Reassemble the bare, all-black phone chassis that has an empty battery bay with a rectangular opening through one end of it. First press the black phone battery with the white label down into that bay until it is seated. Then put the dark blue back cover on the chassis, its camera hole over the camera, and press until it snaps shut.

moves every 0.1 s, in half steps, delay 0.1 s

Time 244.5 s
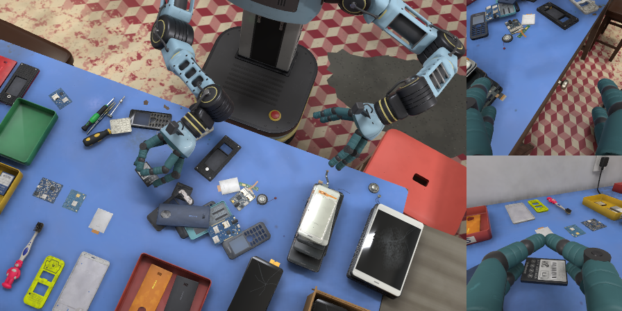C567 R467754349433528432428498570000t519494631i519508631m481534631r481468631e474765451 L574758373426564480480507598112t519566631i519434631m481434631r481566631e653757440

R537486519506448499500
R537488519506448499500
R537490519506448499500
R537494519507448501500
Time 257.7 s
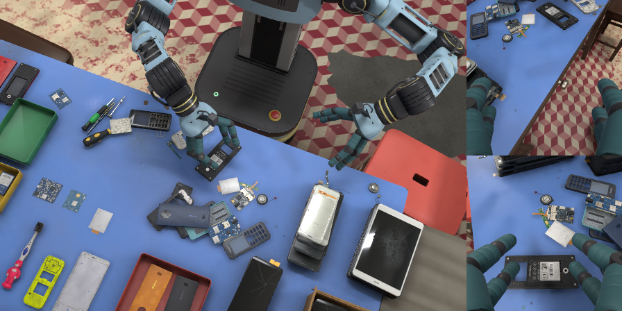C567 R508757363554571456436500423059t519462631i519538631m481537631r481463631e459755452 L574758373426564480480507598112t519566631i519434631m481434631r481566631e653757440

R448454548505512504500 L430468462501496506500t500489500i500511500m500511500r500489500
R439448560506514503500 L417462454502496508500t500489500i500511500m500511500r500489500
R431450566507516505500 L403462450501496511500t500489500i500511500m500511500r500489500
R426456569507518505500 L395464447501498511500t500489500i500511500m500511500r500489500
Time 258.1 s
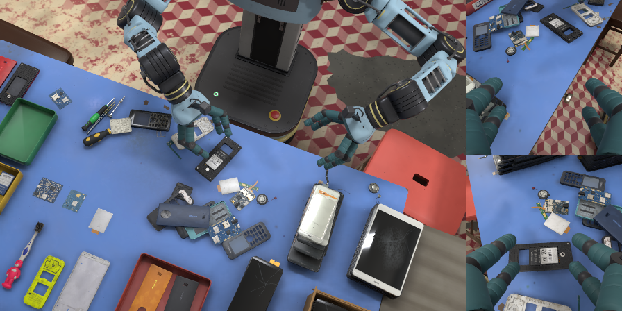C567 R502751369550573454432500427060t519462631i519538631m481538631r481463631e453753454 L565754368425563480478505597087t519551631i519448631m481448631r481552631e650754432

R421466574508518507500 L389472445499498512500t500496500i500510500m500510500r500490500
R420474576508520507500 L387480445498496510500t500496500i500504500m500504500r500496500
R419480577510520506500 L387490445501496511500t500497500i500504500m500504500r500496500
R417484578510520506500 L389496444501496511500t500492499i500511499m500511499r500489499
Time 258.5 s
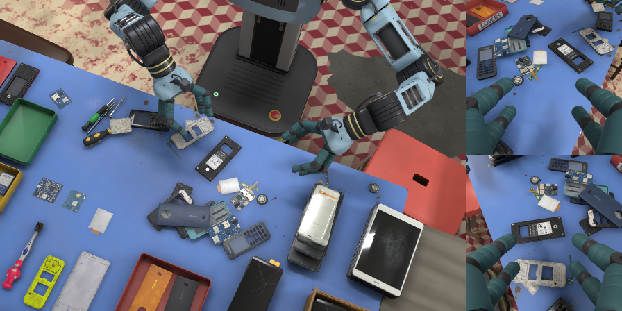C567 R490745379543576452425501434060t519462631i519538631m481538631r481463631e445753460 L550750359422559480477503597066t519542631i519459632m481459632r481541632e635758419

R416484576510520506500 L389500445501496511500t500498500i500502500m500502500r500498500
R418486575508520507500e445488554 L389502445499494512500
R429488567508518507500e446482556 L391504445499494512500
R441490556507514505500e454480549 L390504443499494512500t500501500
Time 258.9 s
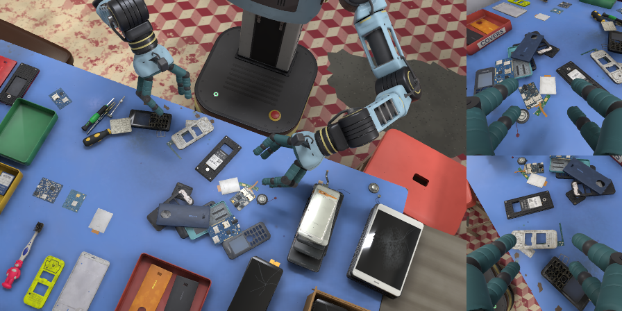C567 R477743390536579450418501443060t519462631i519538631m481538631r481463631e436754467 L533750350419555480476500597058t519537631i519463631m481463631r481537631e620759411

R462494539506508503500 L390504443501494511500
L390504443501494511500
L391504445501494511500
L393504444498496510500
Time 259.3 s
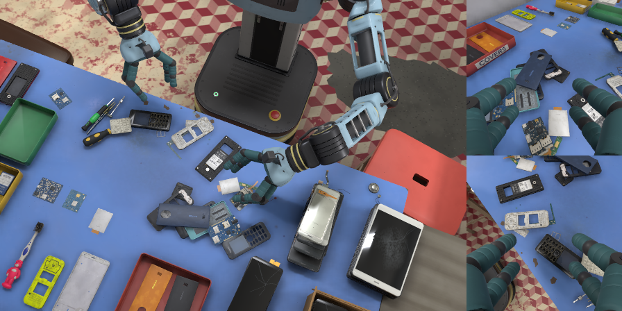C567 R469742397530582451415500448060t519462631i519538631m481538631r481463631e430751474 L516751340416550478474498596060t519538631i519462632m481462632r481538632e604757406

L393506444498496510500
L397510446498494510500
L415524459500494509500
L441534475
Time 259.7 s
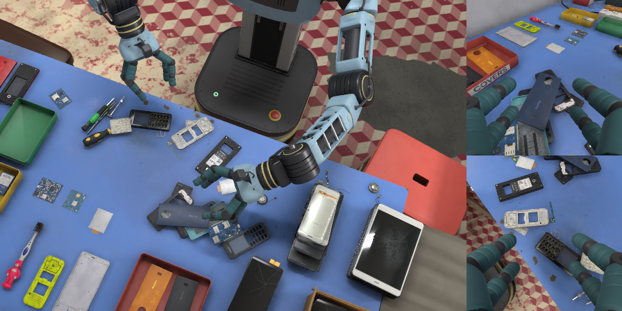C567 R469742398530582451415500448060t519462631i519538631m481538631r481463631e430751474 L499751331414546478473496596060t519538631i519462632m481462632r481538632e586749405

L468530487
hold
hold
hold
